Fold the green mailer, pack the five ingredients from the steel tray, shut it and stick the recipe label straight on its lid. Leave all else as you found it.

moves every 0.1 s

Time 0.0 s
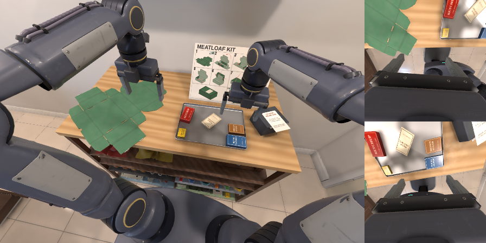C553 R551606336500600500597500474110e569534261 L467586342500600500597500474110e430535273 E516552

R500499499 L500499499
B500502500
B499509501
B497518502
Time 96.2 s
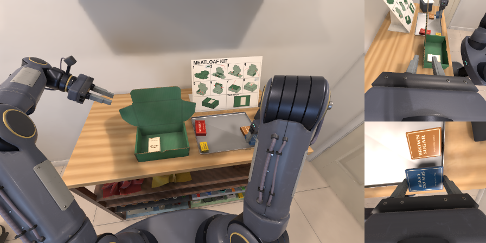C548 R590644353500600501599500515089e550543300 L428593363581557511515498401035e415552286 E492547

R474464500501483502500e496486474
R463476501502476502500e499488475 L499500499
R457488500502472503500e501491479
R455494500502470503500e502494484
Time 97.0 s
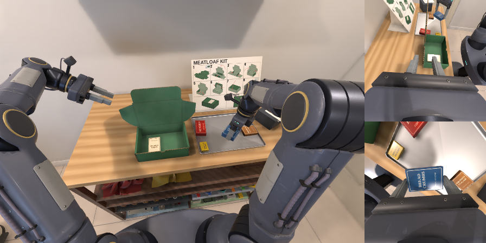C548 R555632354490599503558503582089e551536284 L428593363581557511515498401035e415552286 E492547

R455495499502470503500
R454495499503470504500
R455496499503470504500
R455497499502470503500
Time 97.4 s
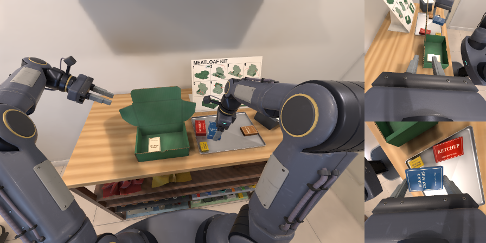C548 R535630354484599501515502599089e550536284 L428593363581557511515498401035e415552286 E492547

R454497498502472503500e487502508
R448498498502481503500e481502507
R444499498501492502500e475503507
R440499497
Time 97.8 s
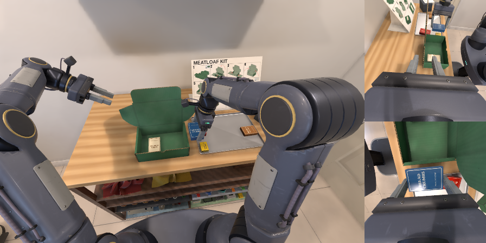C548 R512630353481598497486500599089e542537287 L428593363581557511515498401035e415552286 E492547

R439502498500499500500
R448517498
R459533498
R477543499e474514517
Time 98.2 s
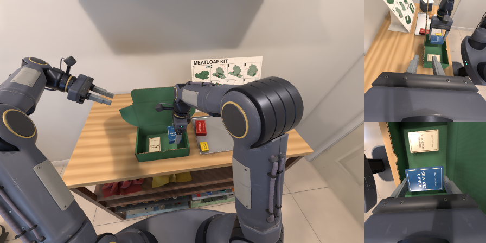C548 R489637352482598497484500599089e528541291 L428593363581557512515498401035e415552286 E492547

R493545499e482514518
R502533499e491510514
R503520499501501501510 L502499499
R502509500
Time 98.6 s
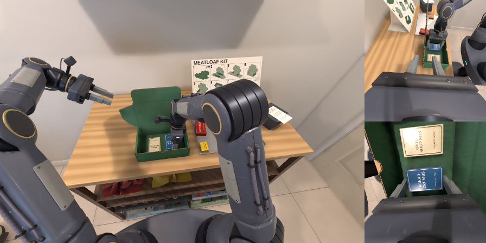C548 R487653352481598498485500599089e523545297 L428593363581557511515498401035e415552286 E492547

R502502500500500500500
hold
hold
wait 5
L502499499
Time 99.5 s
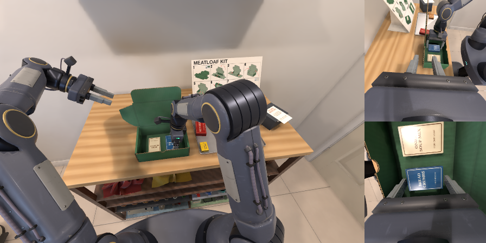C548 R487653352481598497485500599099e523546298 L428593363581557511515498401035e415552286 E492547

R502499499
hold
hold
hold
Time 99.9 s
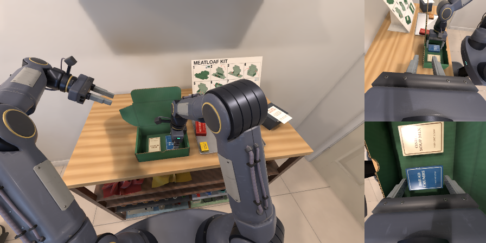C548 R487653352481598497485500599099e523546298 L428593363581557511515498401035e415551286 E492547

R504480500
R509460500
R519450500
R529452501500500500497
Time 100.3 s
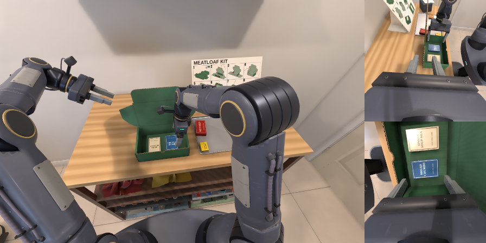C548 R493636352481598498485499599099e530541292 L428593363581557511515498401035e415551286 E492547

R545468502500500499500e526490486
R558484502500500498500
R563496502500500497500
R565499504500499496497
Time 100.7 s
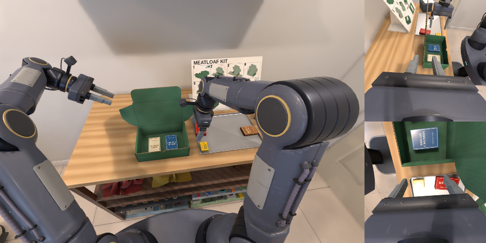C548 R518630354484599498485499599093e543537287 L428593363581557511515498401035e415552286 E492547

R564502506500499495500
R562503509501500495497e512502506
R563505514501500495500e508504511
R563506517501499496497e508507517
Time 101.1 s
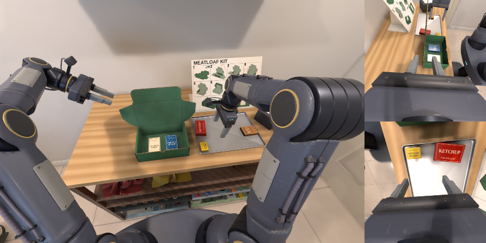C547 R545632360491600499484500599087e550538289 L428593363581557511515498401035e415552286 E492547

R562506518501499496500
R561506518501500495497
R560506518501500495500
R561506518501500496497
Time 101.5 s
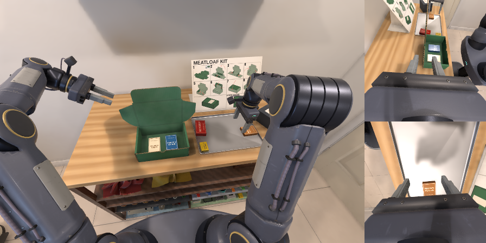C548 R572635369497600500483500599081e554542298 L428593363581557512515498401035e415551286 E492547

R558505517501500497500
R548504514501500497497e510517523
R528502508
R509500502501500499497
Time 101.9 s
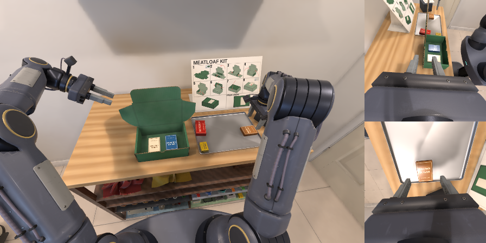C548 R589636374500600500483500599075e559548307 L428593363581557511515498401035e415551286 E492547

hold
R499499499500500500500
hold
hold
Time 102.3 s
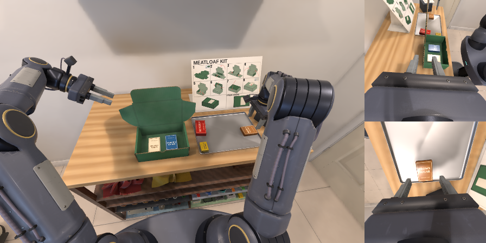C548 R589636374500600500483500599075e559549307 L428593363581557511515498401035e415551286 E492547

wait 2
R499499499
L499499499
R499499499
hold
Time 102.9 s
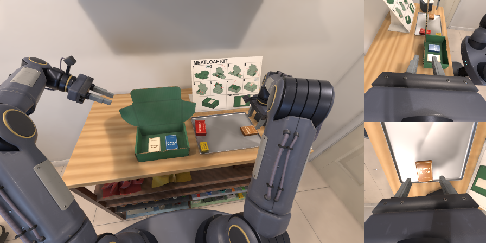C548 R588636374500600500483500599075e559548307 L428593363581557511515498401035e415552286 E492547

hold
hold
R500516498
R501533498
R501536498
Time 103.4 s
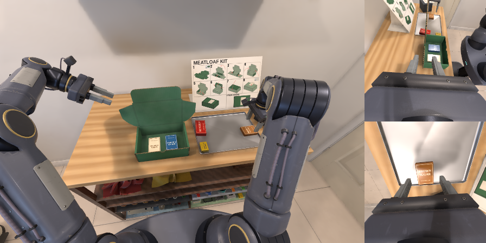C548 R589643374500600500483500599075e559550309 L428593363581557511515498401035e415552286 E492547

R500531498
R500521499
R500514499
hold
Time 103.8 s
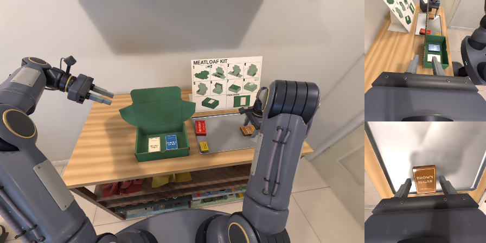C548 R589654373500600500483500599075e560554313 L428593363581557511515498401035e415552286 E492547

R500501499
hold
R500499499500500500497
hold
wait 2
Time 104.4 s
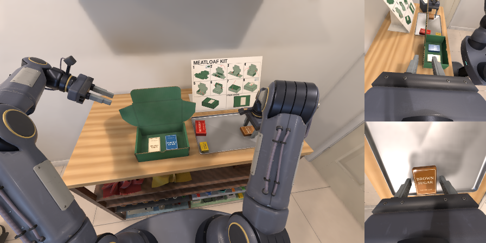C548 R589654373500600500483500599073e560554313 L428593363581557511515498401035e415552286 E492547

hold
R500499499500500500497
hold
R500500499500500500497
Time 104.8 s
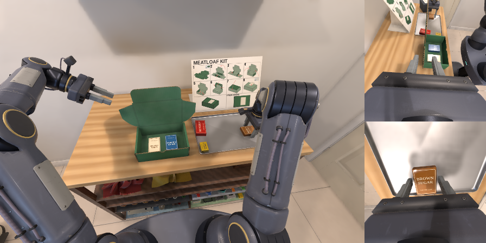C548 R589654373500600500483500599066e560554313 L428593363581557511515498401035e415552286 E492547

hold
R500499499501500500497
hold
R500499499500500500497
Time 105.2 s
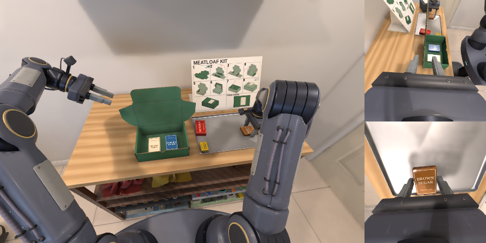C548 R589654373500600501483499599060e560554313 L428593363581557511515498401035e415552286 E492547

hold
R500499499500500500497
R500499499
R500499499500500500497
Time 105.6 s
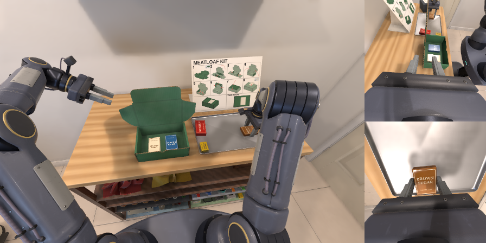C548 R589654373500600501483499599055e560554313 L428593363581557511515498401035e415552286 E492547

hold
R500500499500500500497
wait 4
R500483499e496495496
R498465499e494489488
